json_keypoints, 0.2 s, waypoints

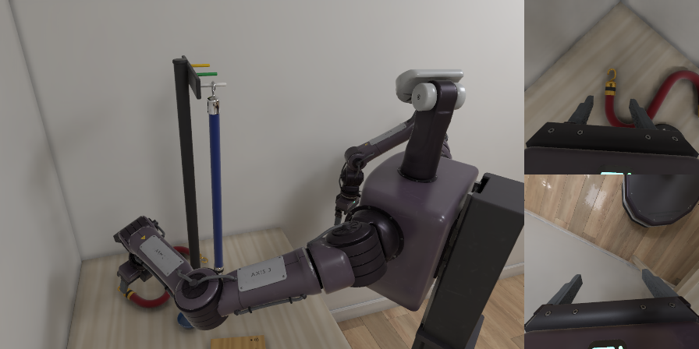R 350 -372 66, 0 0 -100, 0 100 0, 110. L 670 367 90, 41 4 -91, 9 -100 0, 65. Base. Camera -106 741 902, 55 -69 -48, -77 -64 3
{"right": {"points": [350.4, -372.3, 186.5, 350.3, -437.1, 66.3, 350.2, -307.1, 66.6]}, "left": {"points": [619.9, 362.3, 198.8, 673.5, 324.4, 89.7, 665.7, 409.2, 89.7]}, "base": [0.0, 0.0, 0.000]}

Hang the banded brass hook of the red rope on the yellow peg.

{"right": {"points": [350.7, -372.3, 186.1, 350.4, -437.1, 66.0, 350.3, -307.1, 66.2]}, "left": {"points": [632.4, 365.1, 171.3, 686.2, 327.6, 62.2, 677.9, 412.3, 62.2]}, "base": [0.0, -0.2, 0.000]}
